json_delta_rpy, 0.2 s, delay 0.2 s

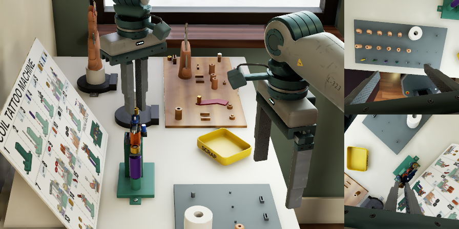R 713 -114 173, -1 0 -100, 94 35 0, 17. L 528 196 178, 0 0 -100, 0 -100 0, 128. Base. Camera 914 925 767, -23 -83 -50, -97 25 1

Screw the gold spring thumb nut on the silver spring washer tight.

{"right": {"rotation": {"roll": 0.0, "pitch": -0.2, "yaw": 0.1}, "grip": 0.00}}
